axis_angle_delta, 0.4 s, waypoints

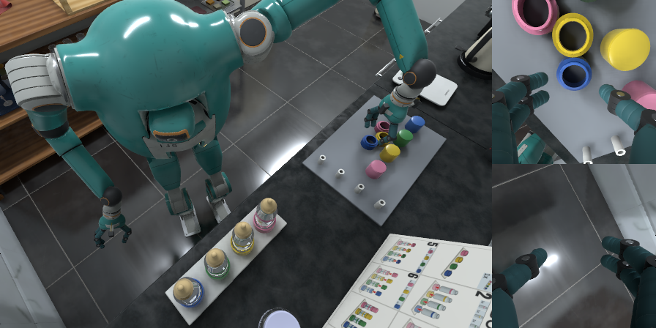R 148 -386 465, 35 -37 -86, -15 -93 34, 61, tips 0 -39 145, 12 39 146, -12 39 146. L 308 588 875, 1 0 -100, 98 -22 1, 57, tips 0 37 145, 12 -37 146, -12 -36 146. Base. Camera 598 -35 1536, -46 23 -86, 41 91 3

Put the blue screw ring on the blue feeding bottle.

right position: 0.0 0.0 0.0; gripper: 6.1; thumb: 0.0 0.0 0.0; index: 0.0 0.0 0.0; middle: 0.0 0.0 0.0
left position: 0.2 0.0 -5.0; gripper: 5.7; thumb: 0.0 0.0 0.0; index: 0.0 0.0 0.0; middle: 0.0 0.0 0.0
base: 0.0 0.0 0.0
